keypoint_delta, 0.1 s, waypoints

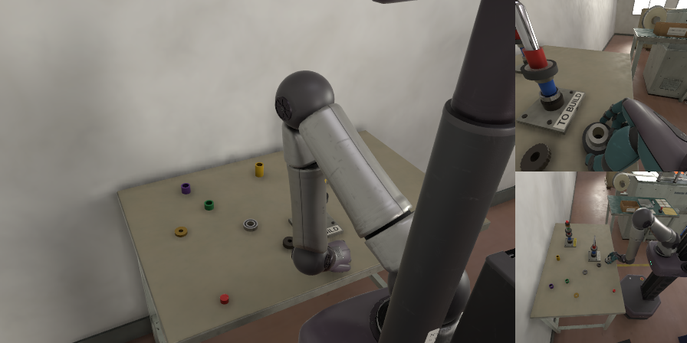R 180 828 806, -19 83 52, 94 0 35, 36, tips 15 12 125, 15 82 126, 6 44 74, -10 40 66, -21 39 59. Camera 1605, 1 57 82, 100 -1 0

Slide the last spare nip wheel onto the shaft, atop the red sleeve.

R500500500504500501495500498t500504500i500495500m501499500r500501500l501500500
